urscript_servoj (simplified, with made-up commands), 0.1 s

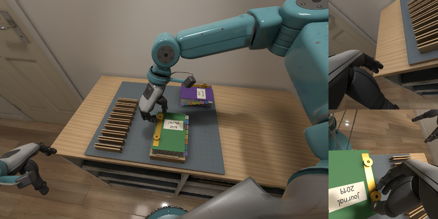R joints 116 38 -108 110 106 -62 -32, 447 -127 133, 5 -33 -94, -13 93 -33, 24, tips 15 27 125, 24 66 126, 6 67 125. L joints 25 31 -12 144 27 -114 35, 412 237 102, -8 0 -100, -100 0 8, 96, tips 15 12 123, 21 -106 124, 4 -106 125. Torso joints 219. Base. Head -23 50. Camera 177 -30 507, 58 -25 -77, -39 -92 0
right: servoj([2.0184, 0.6589, -1.8824, 1.9170, 1.8564, -1.0898, -0.5521])
right: rq_move(191)
right: set_thumb([0.015, 0.027, 0.125])
right: set_index([0.024, 0.066, 0.126])
right: set_middle([0.006, 0.067, 0.125])
left: servoj([0.4401, 0.5481, -0.2045, 2.5153, 0.4721, -1.9904, 0.6105])
left: rq_move(0)
left: set_thumb([0.015, 0.012, 0.123])
left: set_index([0.021, -0.106, 0.124])
left: set_middle([0.004, -0.106, 0.125])
set_torso([0.219])
set_base([0.000, 0.000, 0.0000])
set_head([-0.4050, 0.8801])

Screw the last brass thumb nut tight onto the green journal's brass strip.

right: servoj([1.9329, 0.6287, -1.8010, 1.8286, 1.9662, -1.2368, -1.0989])
right: rq_move(192)
left: servoj([0.4330, 0.5490, -0.2079, 2.5075, 0.4669, -1.9796, 0.6078])
set_torso([0.221])
set_base([0.000, 0.000, 0.0004])
set_head([-0.4035, 0.8803])
